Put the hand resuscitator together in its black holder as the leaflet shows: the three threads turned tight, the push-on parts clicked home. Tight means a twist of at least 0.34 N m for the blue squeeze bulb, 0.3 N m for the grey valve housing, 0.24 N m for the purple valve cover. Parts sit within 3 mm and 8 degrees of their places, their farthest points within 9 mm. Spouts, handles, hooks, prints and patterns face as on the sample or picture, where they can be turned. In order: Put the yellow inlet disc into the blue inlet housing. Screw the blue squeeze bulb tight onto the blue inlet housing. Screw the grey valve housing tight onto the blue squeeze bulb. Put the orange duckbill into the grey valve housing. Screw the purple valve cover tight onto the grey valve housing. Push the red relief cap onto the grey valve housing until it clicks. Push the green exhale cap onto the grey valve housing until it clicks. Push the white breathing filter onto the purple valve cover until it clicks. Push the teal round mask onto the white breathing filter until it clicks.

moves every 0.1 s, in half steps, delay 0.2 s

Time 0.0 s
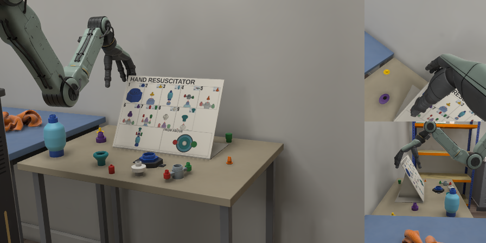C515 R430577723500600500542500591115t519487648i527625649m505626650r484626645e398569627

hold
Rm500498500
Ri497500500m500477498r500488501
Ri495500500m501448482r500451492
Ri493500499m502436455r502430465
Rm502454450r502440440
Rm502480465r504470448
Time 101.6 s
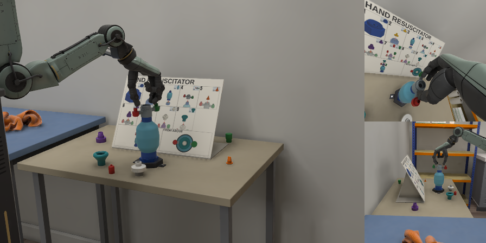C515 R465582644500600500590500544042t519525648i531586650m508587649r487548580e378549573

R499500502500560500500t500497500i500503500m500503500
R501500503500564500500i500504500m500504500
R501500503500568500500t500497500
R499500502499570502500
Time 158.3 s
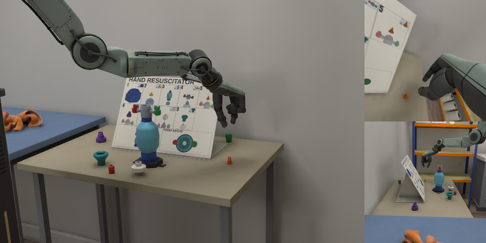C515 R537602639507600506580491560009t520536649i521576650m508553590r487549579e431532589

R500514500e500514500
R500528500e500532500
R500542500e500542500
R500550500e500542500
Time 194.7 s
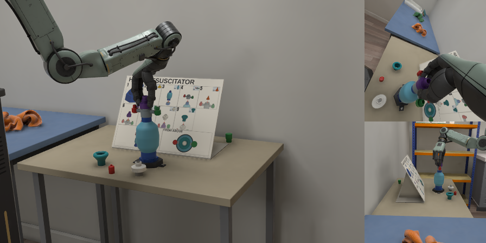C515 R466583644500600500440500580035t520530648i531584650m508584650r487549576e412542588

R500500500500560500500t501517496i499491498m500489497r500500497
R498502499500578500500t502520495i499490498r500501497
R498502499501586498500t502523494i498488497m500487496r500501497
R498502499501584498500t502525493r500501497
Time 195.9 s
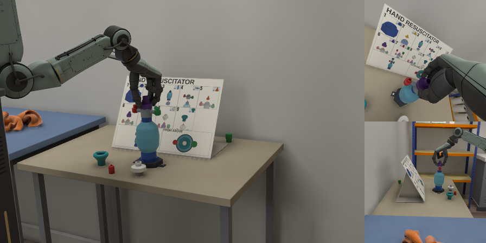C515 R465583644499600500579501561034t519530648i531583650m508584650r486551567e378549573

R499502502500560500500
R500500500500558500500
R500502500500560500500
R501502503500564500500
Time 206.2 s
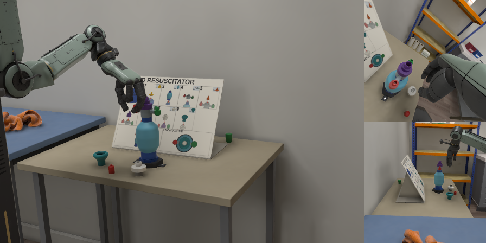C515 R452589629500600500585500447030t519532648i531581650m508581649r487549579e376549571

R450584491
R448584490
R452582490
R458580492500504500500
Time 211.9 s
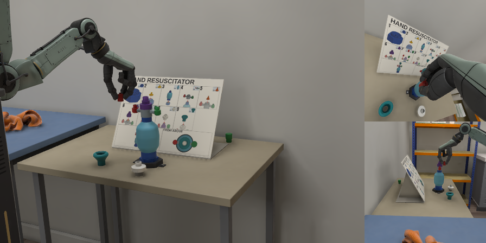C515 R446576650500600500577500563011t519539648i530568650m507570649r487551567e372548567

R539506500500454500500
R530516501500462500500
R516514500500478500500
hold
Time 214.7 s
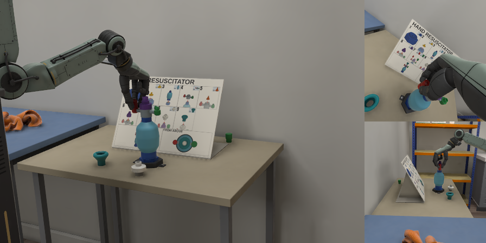C515 R455586651501600504548496587010t519539648i530567649m507569647r487551567e376549572

Rt502515496
hold
hold
R502502501500500500500
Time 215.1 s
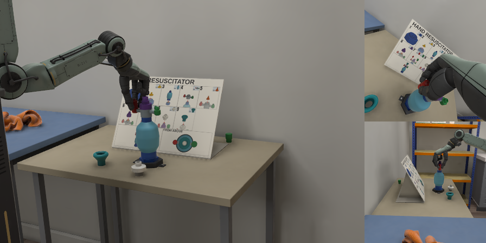C515 R455587651502600504548496587010t521538649i530566649m507568647r487551567e376549572

hold
R502504501
hold
R500500500500500500500
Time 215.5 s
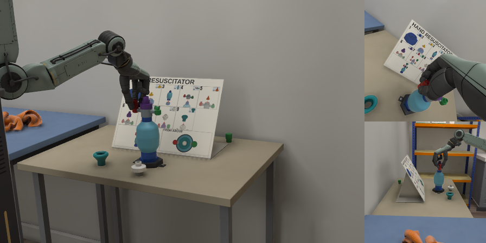C515 R455586651502600504548495587010t521538649i530566649m507568648r487551567e375549571

hold
Rt499514496m500493498
hold
hold
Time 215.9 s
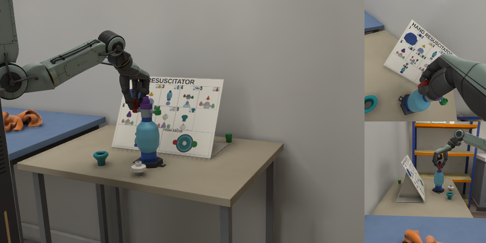C515 R455586651502600504548495587010t521539649i530566649m507569649r487551567e375549571

Rt500508498i500497499m500496498
Rt500501500i500499500m500500499
Rt500499500i500501500m500501500
Rm500501500
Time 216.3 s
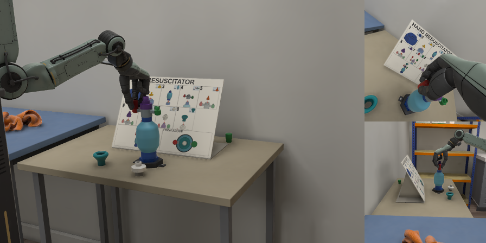C515 R455586651502600504548495587012t521537649i531567649m507570649r487551567e375549571

Rt500500499i500501499m500501500
Rt500500499i500502500m500502500
Rt500496500i500505500m500505500
Rt500496500m500505500
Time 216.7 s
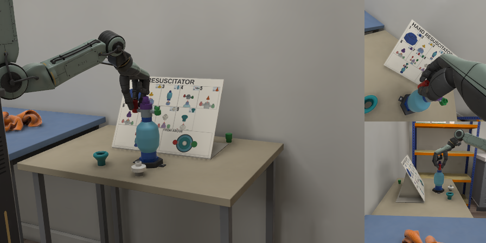C515 R455586651502600504548495587015t521536648i531569649m507571649r487551567e375549571

Rt500496500m500503500
Rt499500500i500504500m500502500r500499504
Rt499502500i500504501m501501501r500498506
R498500496496500502500t499503500i500504501m501502501r500499508
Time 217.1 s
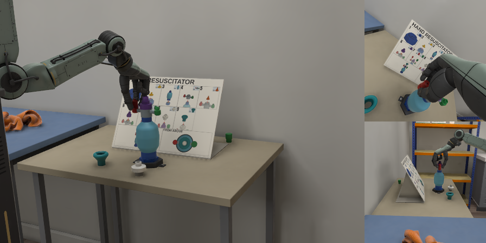C515 R455586651502600504548495587023t521532648i531573649m507576649r487551568e375549571

R497496494r500499507
R499486497r500499506
R500484500r500499504
R500490500
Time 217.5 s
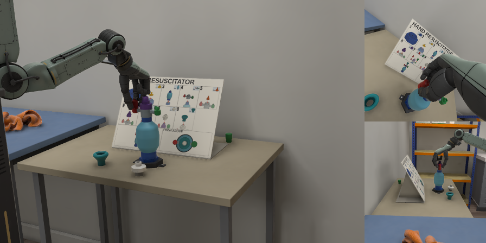C515 R455585650501600503548497587023t520535648i531577650m508577650r487549577e376549572

hold
hold
Rt500503500i500497500m500497500
Rt500504500i500495500m500495500
Rt500504500i500495500m500495500
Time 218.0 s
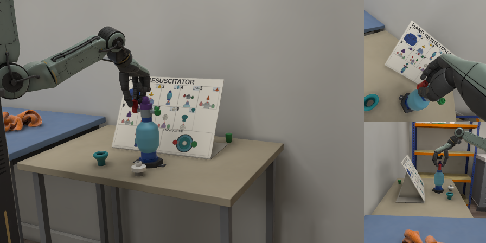C515 R455584650501600503548497588023t520535648i531577650m508577650r487548579e376549572

Rt499504500i500495500m500495500
Rt499499500i500495500m500499500
Ri500494500
Rt500501500i500498500m500499500
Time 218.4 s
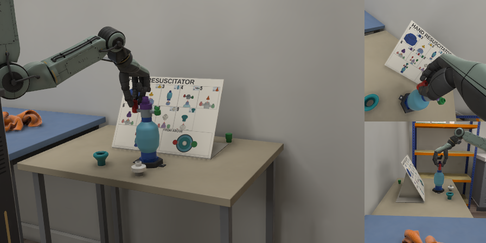C515 R455584650501600503548497588014t520538649i531570650m508573650r487548579e376549572

Rt501515496i499495498m499493497r500500499
Rt503526492i498491496m499488495r500500496
Rt503529489i497488494m499486493
Rt503528489i497487494m499485493r500500496
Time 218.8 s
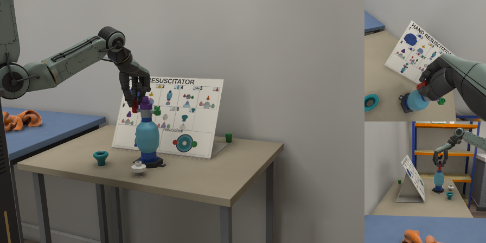C515 R455584651501600503548497588011t520539648i531568650m508572650r487548579e376549572

Rt503529489i497485494m499484493r500500497
Rt503529488r500500497
Rt503530488r500501497
Rt503531487i497484494m500484492r500501497
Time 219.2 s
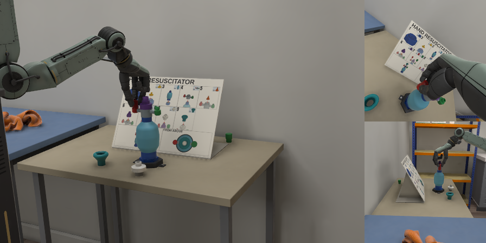C515 R455584650501600503548497588009t520541648i530568650m507571650r487548574e376549572

R500502500t503532486i497484493m500483491r500501497
R500506500i497483493r500501497
R500510500t503533486
R500514500t504537483i497481492m500481491r500501498
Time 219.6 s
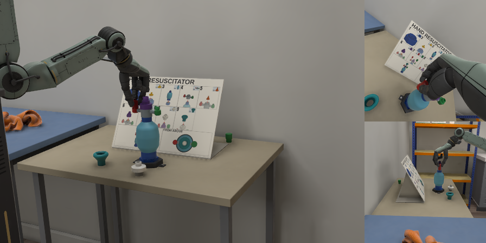C515 R455584651501600503548497588009t520541648i530568650m507571649r487550569e376549572

R500518500t504539482i496480491m500480490r500502499
R500524500
R501528498
R501532498
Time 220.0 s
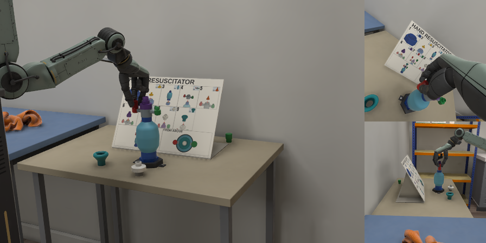C515 R455584651502600504548496587008t520542648i530567650m507571649r487552567e376549572

R501536498
R501540498
R502544497
R502548497
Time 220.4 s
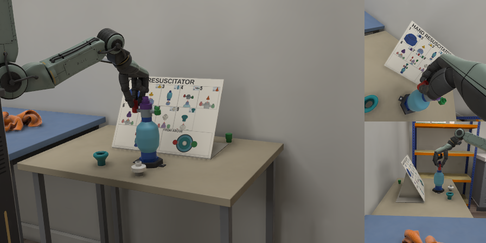C515 R455585651502600504548495587009t520541648i529567649m507571649r487552567e376549572

R505502503499500502500
R505502503
hold
hold
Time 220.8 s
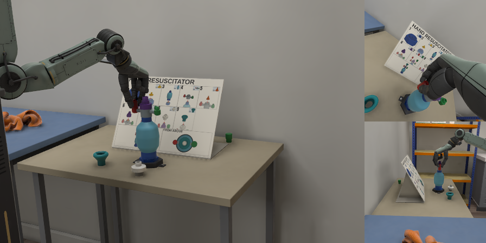C515 R455584651502600504548495587009t520540648i529567649m507570649r487552567e376549572

hold
hold
Rt503531487i499486494m499485493
R502504501t501511497i500495498m500495498
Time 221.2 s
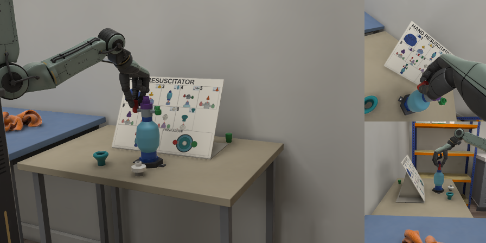C515 R455584651502600504548495587009t520540648i529567649m508570649r487552567e376549572

Rt500499500i499500500m501500500
Ri499501500m501501500
Ri499501500m500501500
Rt500501500i499501500m500501500
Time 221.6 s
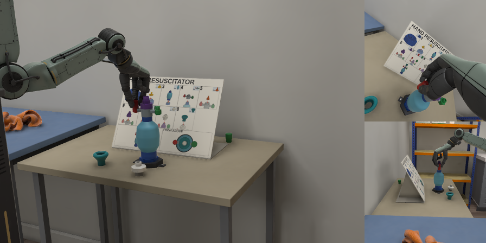C515 R455584652502600504548495587012t520538649i529568649m508571649r487552567e376549572

Rt500499500i499503500m500503500
Rt500495499i500509500m500508500r500498503
Rt500494499i501512500m500509500r500497507
Rt499494499i502508500m500505500r500497508
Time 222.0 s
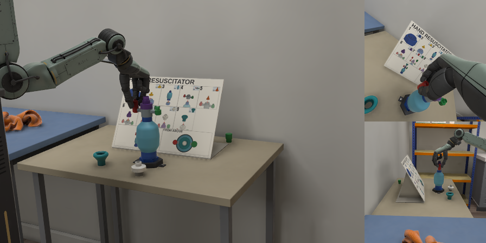C515 R455585652502600504548496587017t520536649i528570649m508574649r487552568e376549572

Rt499498500m500501500r500498507
R500498500t500501501r500499505
R500484500
R499466502500498500500r500500502
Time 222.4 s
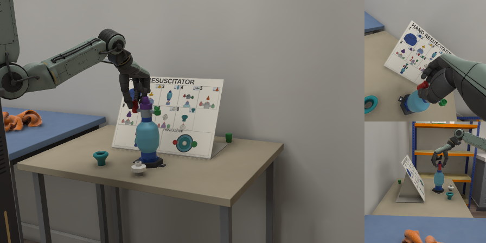C515 R455585651502600504548496587030t519531648i530580649m508580649r487548577e376549572

R484466507500492500500t500501500
R467478513500486500500
R449486519500480500500
R435488524500476500500
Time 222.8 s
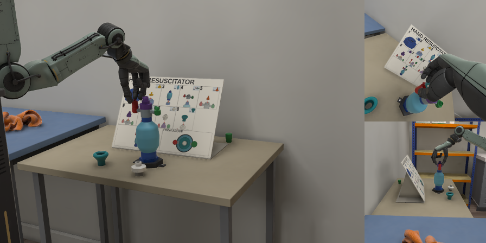C515 R452579653502600504543495590028t520532649i530580649m508580649r487548579e376549572

R419488531500472500500
R410490535499466502500
R410490535499464502500
R413490533499462502500
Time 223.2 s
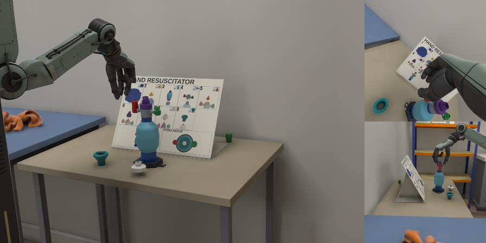C515 R437576658502600504526496596028t520532649i530580649m508580649r487548579e374549570

R419492531499462502500
R425492528501462503500
R431494527501462503500
R434494526499462502500
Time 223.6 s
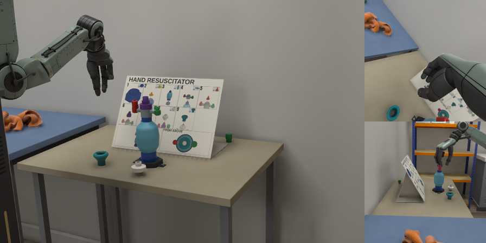C515 R418574665501600503498497600028t520532649i530580649m508580649r487548579e375549570

R434494526499464502500
R435494527501462503500
R436496525501462503500
R436496522499462502500
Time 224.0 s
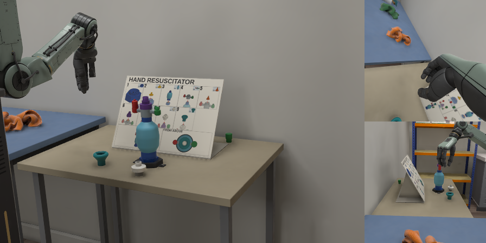C515 R402573672500600503466497594028t520532649i530580649m508580649r487548579e378549574

R435494524499462502500
R434494526502464501500
R428494527502464501500
R425494528499462502500
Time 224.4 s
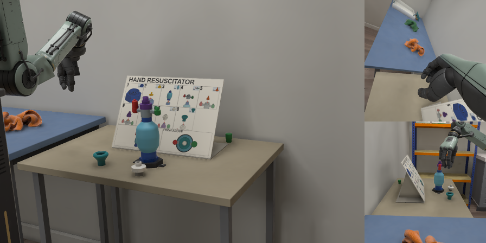C515 R387572677499600502441498581028t520532649i530580649m508580649r487548579e381548581

R417494530499462502500
R410492535499464502500
R404492536499466502500
R401492537502468501500
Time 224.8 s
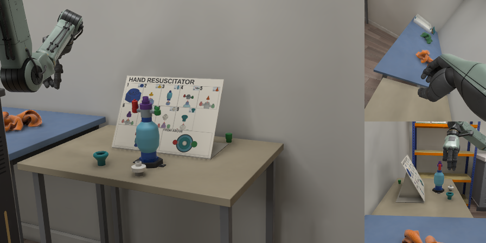C515 R369570683499600501420499561028t520532649i530580649m508580649r487548579e381547591

R400492536502470501500
R404494534500474500500
R424498527499478502500
R451500520501482503500
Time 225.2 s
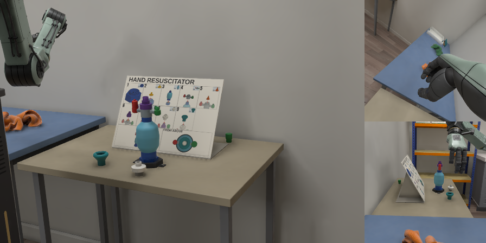C515 R349569690500600501410499543028t520532649i530580649m508580649r487548579e377544604

R476500509501488503500
R494500503
hold
hold
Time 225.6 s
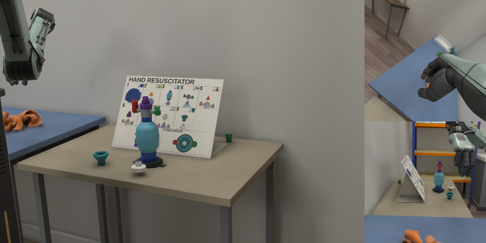C515 R340569694499600500405499532028t520532649i530580649m508580649r487548579e376542609

hold
B495500494
B485500483
B474501468
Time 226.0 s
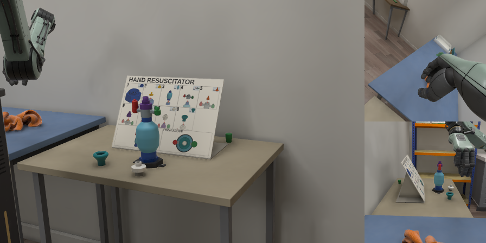C515 R340569694499600500405499532028t520532649i530580649m508580649r487548579e376542608

R501496491 B465501456
B458502449
B455502446
B455502446
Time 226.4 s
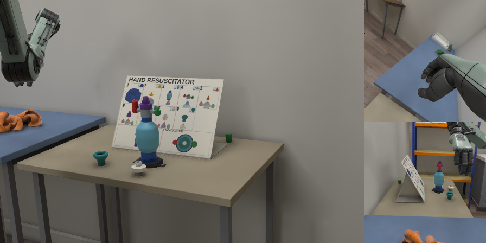C515 R349569685499600500409499542028t520532649i530580649m508580649r487548579e375542594

R501500503 B459502451
R501500503 B466501459
B476501472
B488500485
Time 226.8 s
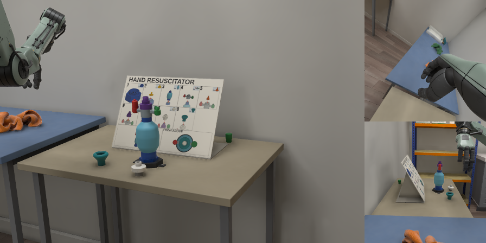C515 R362569668499600501418498557028t520532649i530580649m508580649r487548579e373542577

R500504504 B499500494
R500504507 B508500493
B514500485
B520500476
